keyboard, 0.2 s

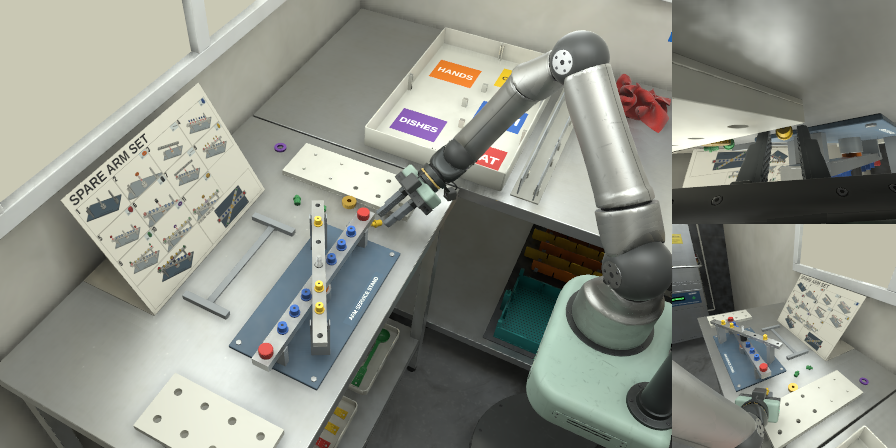R 119 1074 1028, -75 57 -34, 41 0 -91, 25. Camera 1089, 0 73 68, 100 0 0

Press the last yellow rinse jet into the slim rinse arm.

> a7 f5 s3
